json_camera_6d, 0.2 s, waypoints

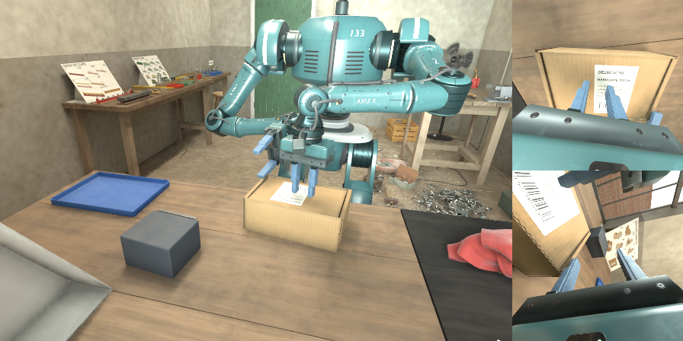R 11 -21 802, -51 57 -64, -15 -79 -59, 68. L 112 44 713, -1 92 39, -83 -22 51, 30. Base. Camera 442, 1 -91 -40
{"right": {"position": [0.011, -0.021, 0.802], "rotation": [0.844, 0.205, -0.496, -0.154, -0.794, -0.588], "gripper": 0.068}, "left": {"position": [0.112, 0.044, 0.713], "rotation": [-0.555, 0.323, -0.767, -0.832, -0.224, 0.507], "gripper": 0.030}, "base": [0.000, 0.000, 0.000]}

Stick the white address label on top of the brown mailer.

{"right": {"position": [-0.044, -0.032, 0.804], "rotation": [0.841, 0.215, -0.497, -0.188, -0.745, -0.640], "gripper": 0.080}, "left": {"position": [0.117, 0.055, 0.726], "rotation": [-0.555, 0.326, -0.765, -0.832, -0.224, 0.507], "gripper": 0.030}, "base": [0.000, 0.000, 0.000]}
